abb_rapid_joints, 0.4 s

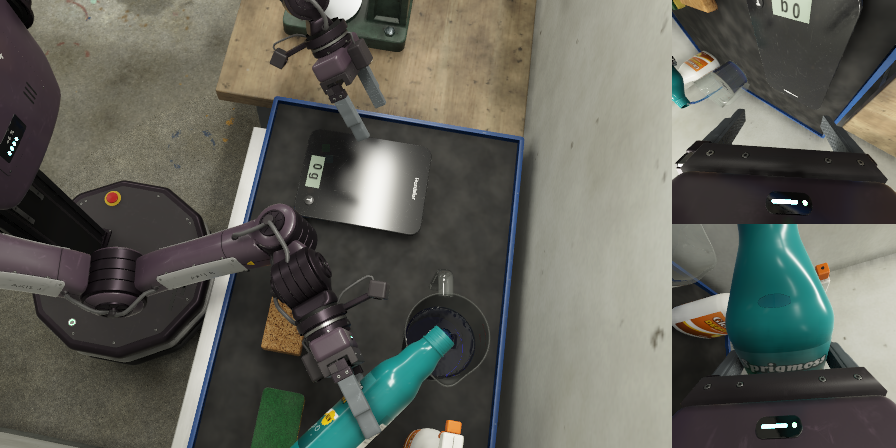R joints 50 -4 -19 65 75 -21 80, 731 -330 188, 60 -80 -4, -11 -14 99, 97. L joints 119 51 -120 99 -30 7 150, 653 135 128, 58 -50 -64, 12 83 -54, 110. Torso joints 720. Camera 687 -364 1016, -6 33 -94, 98 18 0
T_ROB_R: MoveAbsJ [49.9,-4.2,-19.4,65.2,75.3,-21.3,80.3], vmax, fine, tool0;
T_ROB_R: g_MoveTo 96.6;
T_ROB_L: MoveAbsJ [119.3,50.8,-120.2,99.4,-29.5,6.9,150.2], vmax, fine, tool0;
T_ROB_L: g_MoveTo 110.0;
Set_torso [719.5];

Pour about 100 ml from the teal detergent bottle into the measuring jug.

T_ROB_R: MoveAbsJ [50.0,-4.2,-19.6,65.3,75.5,-21.3,79.8], vmax, fine, tool0;
T_ROB_R: g_MoveTo 86.4;
T_ROB_L: MoveAbsJ [119.3,50.9,-120.2,99.6,-29.5,6.8,150.1], vmax, fine, tool0;
